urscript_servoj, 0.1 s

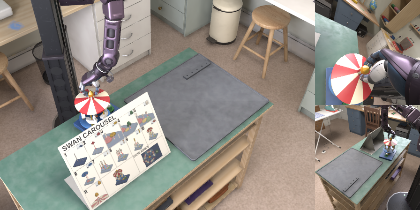R joints -44 131 -51 116 -51 29 -16, 88 -486 1012, 0 0 -100, -100 0 0, 27, tips 13 20 105, 20 59 105, 5 59 105, -8 33 56, -18 33 50. Torso joints 811. Base. Camera 237 -1662 2197, 8 67 -74, 99 -11 0
servoj([-0.7617, 2.2950, -0.8949, 2.0214, -0.8912, 0.5031, -0.2828])
rq_move(170)
set_thumb([0.013, 0.020, 0.105])
set_index([0.020, 0.059, 0.105])
set_middle([0.005, 0.059, 0.105])
set_ring([-0.008, 0.033, 0.056])
set_little([-0.018, 0.033, 0.050])
set_torso([0.811])
set_base([0.000, 0.000, 0.0000])

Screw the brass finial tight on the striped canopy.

servoj([-0.7632, 2.2954, -0.8967, 2.0254, -0.8917, 0.4988, -0.2789])
rq_move(171)
set_index([0.020, 0.058, 0.105])
set_ring([-0.008, 0.034, 0.055])
set_base([0.000, 0.000, -0.0003])
